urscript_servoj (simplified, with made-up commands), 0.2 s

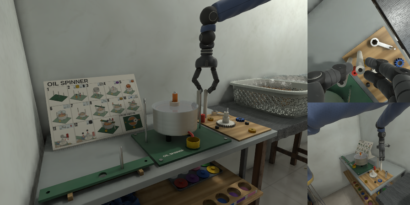R joints 111 48 -126 101 -68 9 -67, 767 -384 170, 0 0 -100, -88 -47 0, 23, tips 0 -24 176, 15 22 178, -15 22 178. Torso joints 737. Base. Camera 348 505 353, 65 -72 -25, -75 -66 -4
servoj([1.9334, 0.8393, -2.1916, 1.7656, -1.1885, 0.1598, -1.1740])
rq_move(216)
set_thumb([0.000, -0.024, 0.176])
set_index([0.015, 0.022, 0.178])
set_middle([-0.015, 0.022, 0.178])
set_torso([0.737])
set_base([0.000, 0.000, 0.0000])

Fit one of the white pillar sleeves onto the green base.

servoj([1.9268, 0.8412, -2.1914, 1.7680, -1.1815, 0.1512, -1.1725])
rq_move(230)
set_thumb([0.000, -0.019, 0.176])
set_index([0.015, 0.019, 0.178])
set_middle([-0.015, 0.017, 0.178])
set_base([0.000, 0.000, 0.0003])
